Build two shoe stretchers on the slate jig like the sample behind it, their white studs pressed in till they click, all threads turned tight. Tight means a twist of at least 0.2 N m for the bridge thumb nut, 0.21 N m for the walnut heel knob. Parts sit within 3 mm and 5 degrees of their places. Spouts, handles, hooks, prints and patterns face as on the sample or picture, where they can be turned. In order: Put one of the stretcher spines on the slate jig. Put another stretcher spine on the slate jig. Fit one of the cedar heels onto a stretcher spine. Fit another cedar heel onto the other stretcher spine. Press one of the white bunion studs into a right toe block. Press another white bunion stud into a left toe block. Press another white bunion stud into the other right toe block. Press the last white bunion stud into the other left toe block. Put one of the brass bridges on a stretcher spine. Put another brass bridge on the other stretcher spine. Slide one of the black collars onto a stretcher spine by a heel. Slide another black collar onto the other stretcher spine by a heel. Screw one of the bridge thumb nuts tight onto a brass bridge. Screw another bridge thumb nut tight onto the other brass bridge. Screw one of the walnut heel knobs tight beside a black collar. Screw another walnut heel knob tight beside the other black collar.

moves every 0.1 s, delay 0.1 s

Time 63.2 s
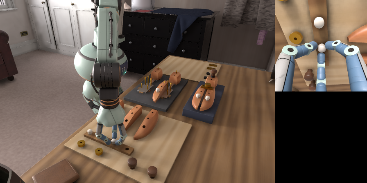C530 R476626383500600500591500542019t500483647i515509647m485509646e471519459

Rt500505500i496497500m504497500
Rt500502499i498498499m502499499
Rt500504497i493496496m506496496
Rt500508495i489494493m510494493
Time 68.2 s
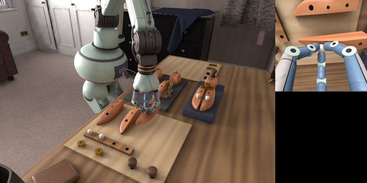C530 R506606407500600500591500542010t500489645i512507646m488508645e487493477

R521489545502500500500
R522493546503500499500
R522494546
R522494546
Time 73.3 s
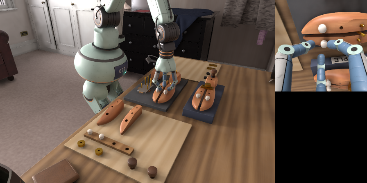C530 R529611455502600503591497541030t500477647i520511646m480512646e498479498

R464500462499499501500
R462504460
R462505461
R463505462
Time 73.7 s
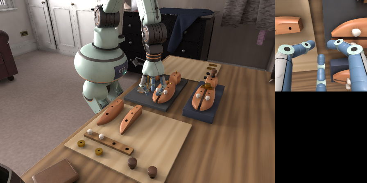C530 R513609439501600502591498542030t500477647i520511646m480512646e491480491

R463504462
R463504462499499501500
R463504461498499501500
R463504461
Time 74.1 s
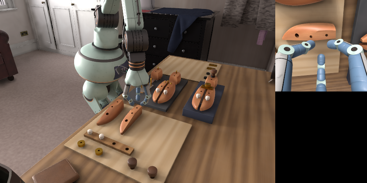C530 R496611422501600502591498542030t500477647i520511646m480512646e483486481

R463504462
R463505461
R463505462499499501500
R465504464
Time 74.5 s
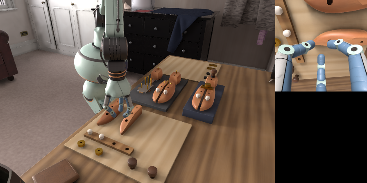C530 R479613405501600501591499542030t500477647i520511646m480512646e474495471

R469503468
R478506477
R488508487
R495505494
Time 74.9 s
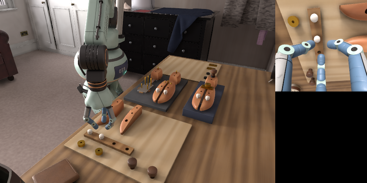C530 R465615392500600501590499543030t500477647i520511646m480512646e466505464

R499502499499500500500
hold
hold
R501509500
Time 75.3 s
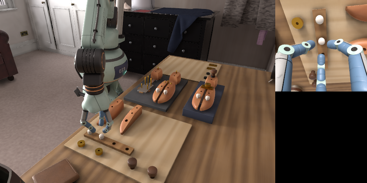C530 R464617390500600500590500543030t500477647i520511646m480512646e466506463

R501518500
R500521500
R500517500
R500510500
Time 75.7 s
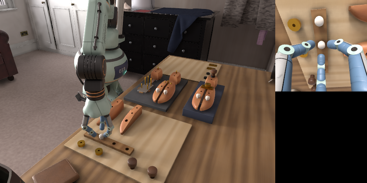C530 R464623390500600500590500543030t500477647i520511646m480512646e466510462

hold
hold
Rt500505500i496498501m504498501
hold
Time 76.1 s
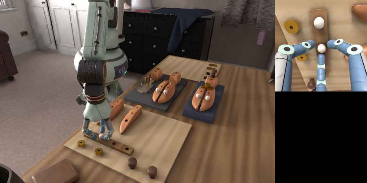C530 R464626390500600500590500543030t500477647i520511646m480512646e466511461

Rt500506500i496498500m504497500
Rt500505500i495497500m506496500
Rt500505500i495497500
Rt500505500i495497500m505497500
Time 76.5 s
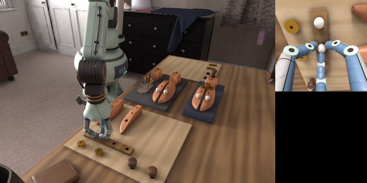C530 R464626390500600500590500543016t500485647i515508647m486508647e466511461

Ri499499499m502499499
Rt500503498i495497497m506496497
Rt500506496i490495494m510494494
Rt500509495i487493493m513492492
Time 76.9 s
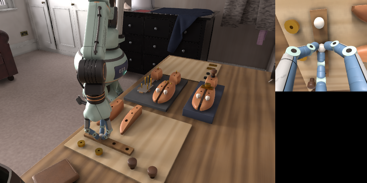C530 R464626390500600500590500543013t500487647i513507647m488507647e466511461

R500499500m512493493
R500490501
R502479502i489494494m512494494
R508471509
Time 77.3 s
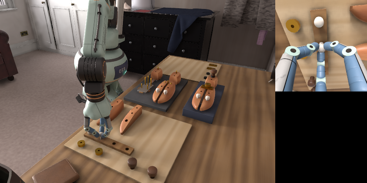C530 R464622391500600500590500543011t500487646i513507646m488506647e466510462

R517469517
R527479527
R535491534
R537498536500501500500
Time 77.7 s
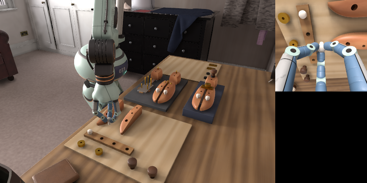C530 R474612399500600500590500543012t500487646i513507646m488506647e470498468

R533502533
R522508522
R510512509
R503509503
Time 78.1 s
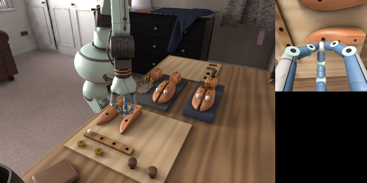C530 R486614411500600499591501542012t500487646i513507646m488506647e478491475

hold
R500500500
hold
Rt500510495i487492493m515493492
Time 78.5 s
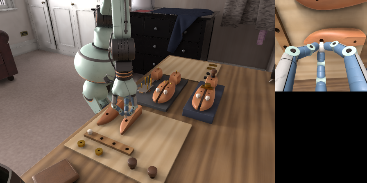C530 R486615411500600500590500543012t500487646i513507646m488506647e478492475

R500503500t500515491i480488487m521489486
R501506500t500516490i479488486m522488485
R501506500t500516491
R500505500i478488486
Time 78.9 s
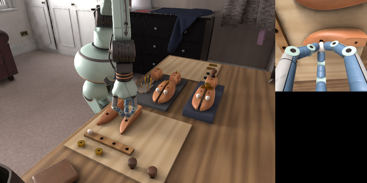C530 R486617411500600500590500543010t500488645i513507646m489507647e479493474

R500505500
R500505500
R500505500
R500505500
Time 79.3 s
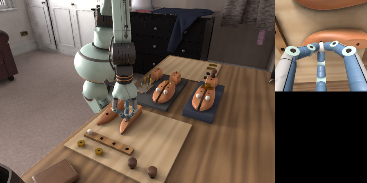C530 R486619411500600500590500543010t500488645i513507646m489507647e479494473

hold
hold
hold
R500504500
R500508500
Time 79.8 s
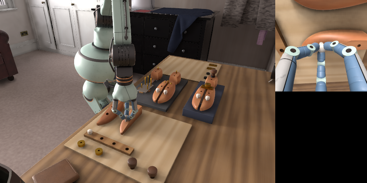C530 R486620411500600500590500543010t500488645i513507646m489507647e479495473

R500510500
R500511500
R500514500
R500517500
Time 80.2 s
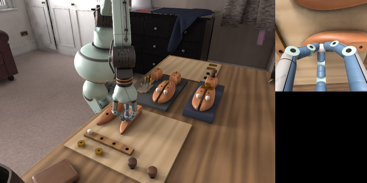C530 R486622411500600499590500543010t500488645i513507646m489506646e479496472

hold
R500515501501500501500
hold
hold
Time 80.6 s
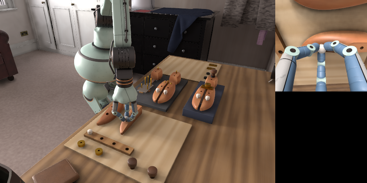C530 R486622411500600499590501543010t500488645i513507645m489507646e479497471

R500506500
R500496501
R500481501
R500466504
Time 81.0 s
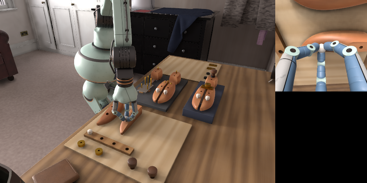C530 R486622411499600500590501543010t500488645i513507646m489506646e479496472

R502463515
R504467525501500499500
R506475536
R507484544
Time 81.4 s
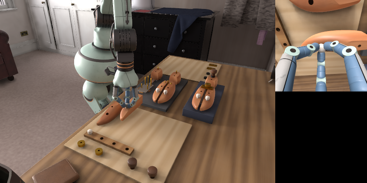C530 R488607417500600500590500543010t500488645i513507646m489506646e479484481

R508487548502500500500
R508487548
R508487548502500499500
R508487548
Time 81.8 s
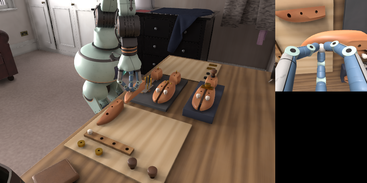C530 R491600437500600501591499543010t500488645i513507646m489506646e480473495

R508487548502499499500
R508488548
R509489547502500499500
R508493545
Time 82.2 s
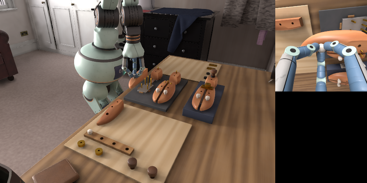C530 R495595459502600502590498543010t500488645i513507646m489506646e479464511

R506507537502500500500
R504520524
R503522511
R501517503501500499500
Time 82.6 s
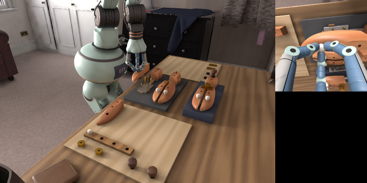C530 R498597475502600503590497543010t500488645i513507646m489506646e479461517

R500509500
R500503500
R500500500
hold
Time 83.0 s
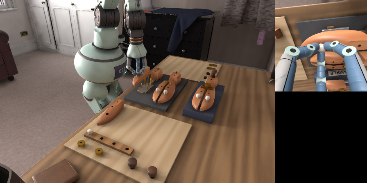C530 R499602475503600504590496543010t500488645i513507646m489506646e481463514

R500500499
R500504499501499500500
R500507499502499500500
R500508499
R500509500
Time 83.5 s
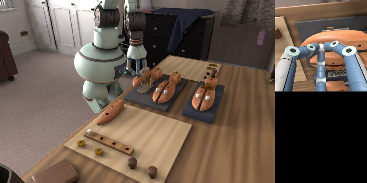C530 R499603475503600506590495544010t500488645i513507646m489506646e482464512

R500508500t500515492i478487485
R500506501
hold
hold
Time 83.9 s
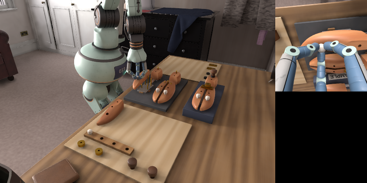C530 R499607475503600506590495544010t500488645i513507646m489506646e484466509

hold
R500504500
R500508500
R500511500
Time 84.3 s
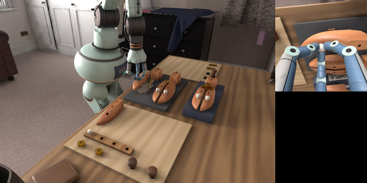C530 R499608475503600506590495544010t500488645i513507646m489506646e484467508

R500513500
R500514500
R501514500
R501511500
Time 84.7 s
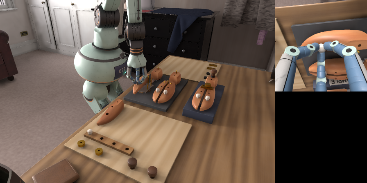C530 R499614475503600506590495544010t500488645i513507646m489506646e486470503

R500507500
hold
hold
hold
R500500500t500508496i488493493m511494494
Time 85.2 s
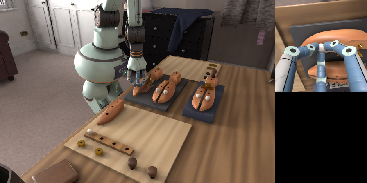C530 R499617475503600506590495544010t500488645i513507646m489506646e488472501

Rt500499500i499500500m501500500
Rt500498500i502501500m498501500
Rt500496500i503502500m497502500
Rt500492500i506504499m493504499
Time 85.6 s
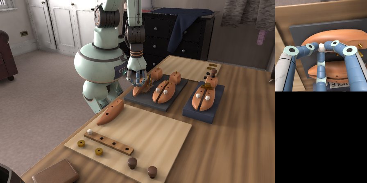C530 R499617475503600506590495544015t500485646i515508647m487508647e488472501

Rt500492501i506504500m492504500
Ri503503500m495503500
hold
R500495500
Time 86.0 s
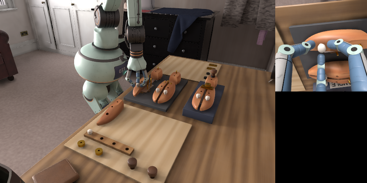C530 R499617475503600506590495544030t500477647i520512646m481511646e488472501

R499486499
R494482490
R486485475499500501500
R479491463
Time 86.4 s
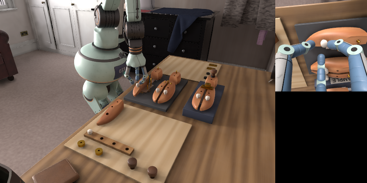C530 R497611472503600506590495544030t500477647i520512646m481512646e485469504

R476498457
R475502455499501501500
R474504455498501501500
R475504456
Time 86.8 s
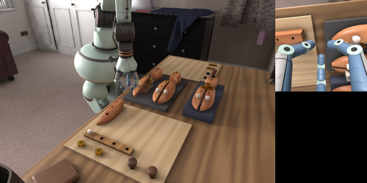C530 R486610454502600505590496543030t500477647i520512646m481512646e480472496

R474503455498500501500
R475503455
R475504455
R475504455498500501500
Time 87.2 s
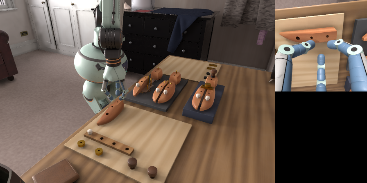C530 R474612434501600503590497543030t500477647i520512646m481512646e474478486

R474503455
R475503455
R475503455498500501500
R476503457
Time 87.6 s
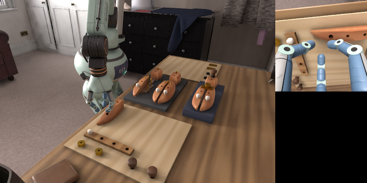C530 R462614414500600502590499543030t500477647i520512646m481512646e467487476

R477503460
R482505468
R488507480498500500500
R495506491
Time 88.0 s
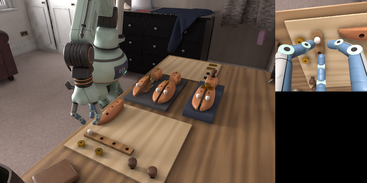C530 R453616398500600501590500543030t500477647i520512646m481512646e461498467

R498503497
hold
R500500500
hold
R500505500
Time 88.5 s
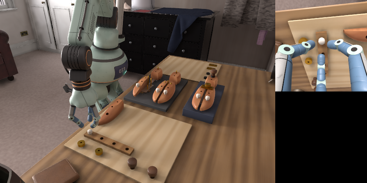C530 R452617397500600500590500543030t500477647i520512646m481512646e460500466

R500514500500501500500
R500519499
R500520499
R500514500
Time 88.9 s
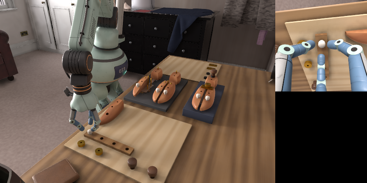C530 R452622397500600500591500542030t500477647i520512646m481512646e460503464

R500506500
R500501500
hold
hold
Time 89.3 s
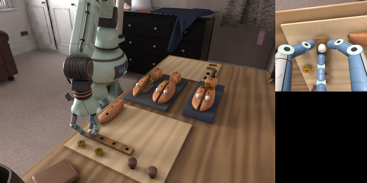C530 R452626397500600500591500542030t500477647i520512646m481512646e460506463

Rt500505500i496498500m503498500
hold
Rt500505500i496497500m503498500
Rt500505500i496497500m504498500
Rt500505500i496497500m504498500
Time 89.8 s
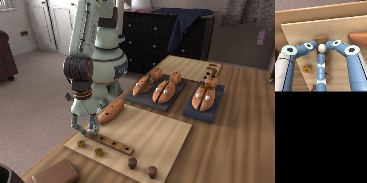C530 R452626397500600500591500542021t500483647i516509646m484510646e460506463

Rt500505500i496498500m504498500
Rt500505500i496498500m504497500
Rt500502499i498499499m501499499
Rt500504497i494496496m505496496
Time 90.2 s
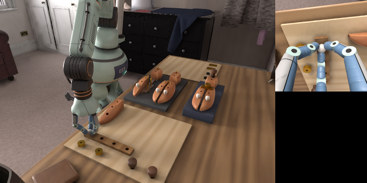C530 R452625397500600500591500542014t500487647i513508647m486508647e460506463

Rt500507496i490494494m510494494
R500495500t500508496i489494494m511494494
R500485500
R503475506
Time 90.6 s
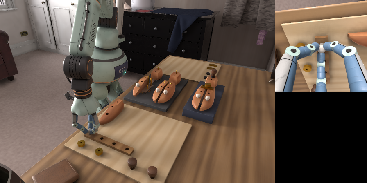C530 R452624397500600500591500542012t500488646i512507646m487508646e460505463

R507469516
R513472527
R519485539
R522496545501499500500
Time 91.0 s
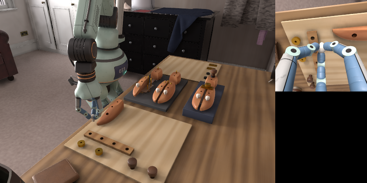C530 R456612406500600499591501542012t500488646i512507646m487508646e462494470

R522500544
R517504534
R509511519
R504512507
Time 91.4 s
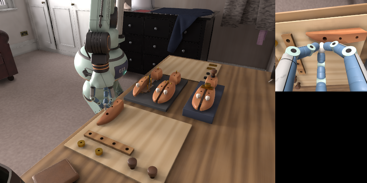C530 R465612421500600499590501543012t500488646i512507646m487508646e468484479

hold
hold
hold
hold
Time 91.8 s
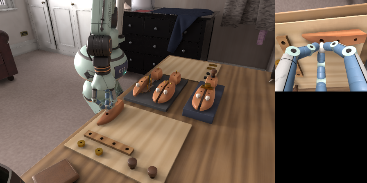C530 R466615423500600500590500543012t500488646i512507646m487508646e469485478

R499504500t500512493i484492490m515491491
R499507500t500516491i480489487m519489488
R500506500m520489487
R500505500
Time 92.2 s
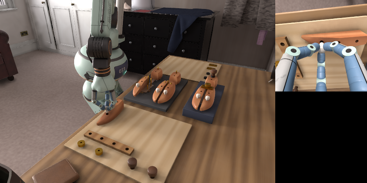C530 R465617423500600500590500543011t500489646i512507646m487508646e469485478

R500505500
R500505500
R500505500
R500504500
